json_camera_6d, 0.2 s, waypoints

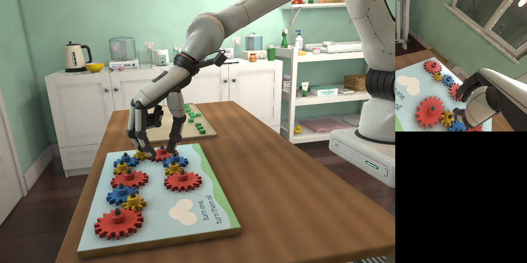R -88 38 714, 4 96 29, -94 13 -31, 26, tips 21 43 176, 34 90 178, 9 90 178, -14 57 94, -30 55 84. Base. Camera 348, -5 -95 -31
{"arm": {"position": [-0.088, 0.038, 0.714], "rotation": [0.332, 0.258, -0.908, -0.943, 0.130, -0.308], "gripper": 0.026, "thumb": [0.021, 0.043, 0.176], "index": [0.034, 0.090, 0.178], "middle": [0.009, 0.090, 0.178], "ring": [-0.014, 0.057, 0.094], "little": [-0.030, 0.055, 0.084]}, "base": [0.000, 0.000, 0.000]}

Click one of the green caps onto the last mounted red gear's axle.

{"arm": {"position": [-0.073, 0.021, 0.763], "rotation": [0.274, 0.271, -0.923, -0.961, 0.124, -0.248], "gripper": 0.026, "thumb": [0.021, 0.043, 0.176], "index": [0.034, 0.091, 0.178], "middle": [0.009, 0.091, 0.178], "ring": [-0.014, 0.057, 0.093], "little": [-0.030, 0.056, 0.084]}, "base": [0.000, 0.000, 0.000]}
